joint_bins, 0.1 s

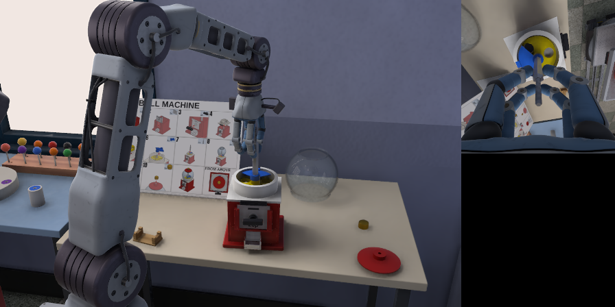R joints 24 12 98 0 70 168, 766 -204 252, -1 0 -100, -98 22 1, 13, tips 18 -15 147, 18 15 147, -18 9 145, -18 -10 146. Torso joints 271. Base. Camera -308 -373 728, 89 18 -41, 19 -98 -1

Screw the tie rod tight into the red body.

128 128 128 128 128 125 36 128 127 128 128 130 128 128 129 127 128 126 128 128 128 128 128
